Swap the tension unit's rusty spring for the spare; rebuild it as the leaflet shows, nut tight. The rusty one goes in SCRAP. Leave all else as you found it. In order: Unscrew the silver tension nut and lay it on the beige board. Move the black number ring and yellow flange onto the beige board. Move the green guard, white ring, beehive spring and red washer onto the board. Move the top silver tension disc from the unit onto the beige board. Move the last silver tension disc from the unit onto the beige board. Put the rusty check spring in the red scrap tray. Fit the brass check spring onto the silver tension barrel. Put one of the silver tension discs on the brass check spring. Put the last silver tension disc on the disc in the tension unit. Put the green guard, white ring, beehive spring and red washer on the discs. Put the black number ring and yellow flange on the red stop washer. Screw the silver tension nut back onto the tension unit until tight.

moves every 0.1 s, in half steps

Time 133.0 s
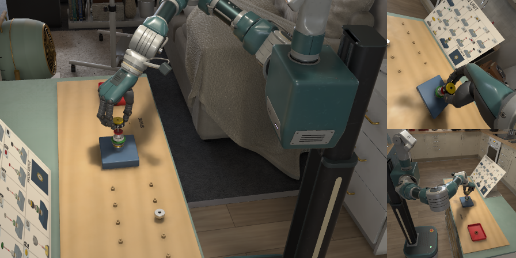C535 R461692525500600500426500432030t515524625i524568626m507569626r490542557l478541552e506629619

R504518498
R504522498t501506499i500498500m499497499
R502520498t500502500i500499500m500499500
R502514498t500499500i500501500m500501500
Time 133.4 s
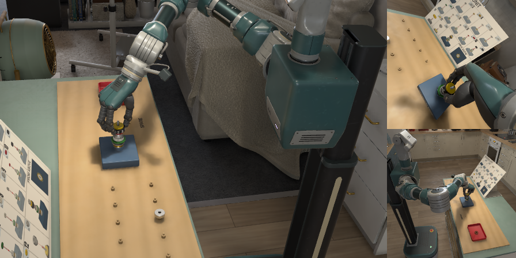C535 R461696525500600500426500432031t515523625i524568626m506570626r490542557l478541552e506631618

R502508498t500499500i500501500
Rt500498500i500502500m500502500
Rt500498500i500503500m500503500
Rt500495500i500507500m500506500r500500501l500500501
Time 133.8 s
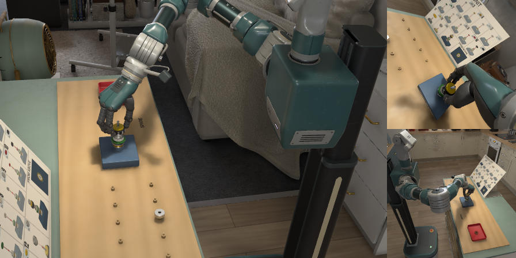C535 R461697525500600500426500432036t515521625i524571626m507573626r490542557l478541552e505631618

Rt500494500i500508500m500506500r500500502
Rr500498506l500498505
Ri500502500
Rr500500504l500500503
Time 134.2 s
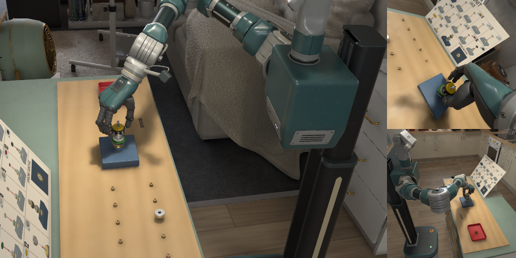C535 R461697525500600500426500432047t515516625i524578626m507578626r490540563l478539557e505631618

Rr500500502l501500502
R502498498r500500502
R502494498l501499503
R502480498r500500502l500500502e506486500
R504466498t500504500i500496500m500496500l500500501
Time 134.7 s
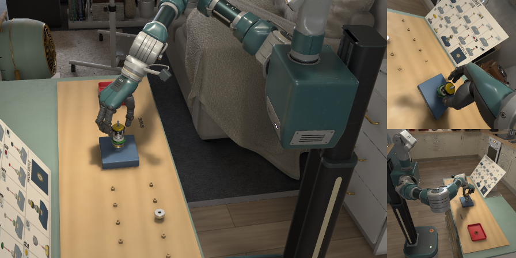C535 R461695525500600500426500432047t515516625i524578626m507578626r490540565l479539559e506630618

R504452494t500506500i500493500m500494500
R509446486
R521458463t500504499i499497499m500498499
R536478437t500508499i499496499m500496499r500500498l500500498
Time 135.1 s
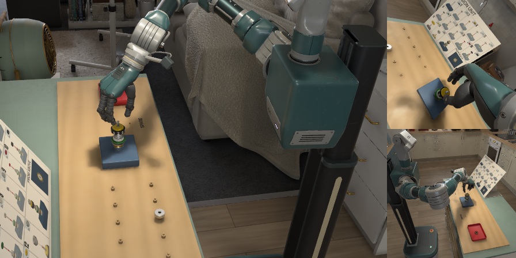C535 R463686522500600500426500433035t515521625i524571626m506572626r490541566l479539559e506625616

R545494418t500501500i500500499m500499500r500499500l501500500e472468437
R549502408i500501500l500500501
R554510406r500500501l500500501
R554516408t500499500
